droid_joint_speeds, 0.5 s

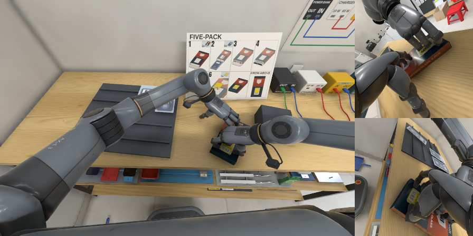R joints 6 109 -42 132 -64 19 132, 346 -210 25, 0 0 -100, 54 84 0, 29, tips 17 16 108, 27 77 108, 6 44 75, -13 40 67. L joints 64 7 -61 52 -80 70 96, 468 -205 24, 2 -12 -99, 58 81 -9, 96, tips 17 28 115, 31 -121 114, 6 -122 115, -20 -122 112. Torso joints 637. Base. Head -4 53. Camera 123 -5 534, 60 -4 -80, -7 -100 0

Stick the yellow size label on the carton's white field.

[0.05, -0.06, 0.02, -0.03, -0.18, 0.11, 0.19, 0.70, 0.002, 0.000, -0.001, 0.000, 0.000, 0.000, 0.000, 0.000, 0.000, 0.000, 0.000, 0.000, 0.00, 0.00, 0.00, 0.00, 0.00, 0.00, 0.00, 0.00, 0.000, 0.000, 0.000, 0.000, 0.000, 0.000, 0.000, 0.000, 0.000, 0.000, 0.000, 0.000, 0.000, 0.000, 0.000, 0.000, 0.00, 0.00]
